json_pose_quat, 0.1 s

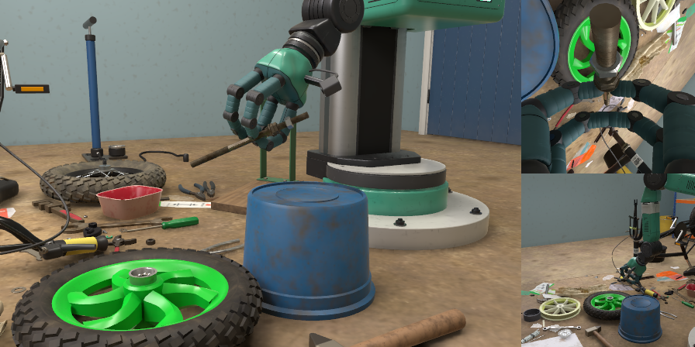R 279 -508 252, 9 -65 -75, 46 -65 61, 3, tips 18 -11 130, 18 9 131, -18 6 129, -18 -5 129. Camera 907 -791 330, -88 44 -18, 45 90 0
{"arm": {"position": [0.279, -0.508, 0.252], "rotation": [0.349, 0.906, 0.235, -0.043], "gripper": 0.003, "thumb": [0.018, -0.011, 0.130], "index": [0.018, 0.009, 0.131], "middle": [-0.018, 0.006, 0.129], "ring": [-0.018, -0.005, 0.129]}}

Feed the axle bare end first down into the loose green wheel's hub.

{"arm": {"position": [0.278, -0.527, 0.250], "rotation": [0.347, 0.932, 0.098, 0.021], "gripper": 0.000, "thumb": [0.018, 0.000, 0.123], "index": [0.018, -0.009, 0.119], "middle": [-0.018, -0.010, 0.119], "ring": [-0.018, 0.011, 0.118]}}
